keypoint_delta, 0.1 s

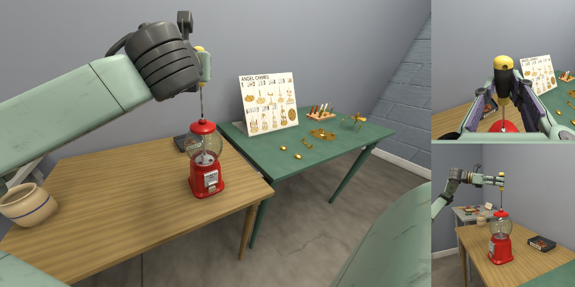R -46 43 450, 7 10 99, 100 1 -7, 31. Base. Camera 521, 0 55 84, 100 0 0

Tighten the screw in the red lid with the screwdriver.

R500500500511500499487500501 B500500500
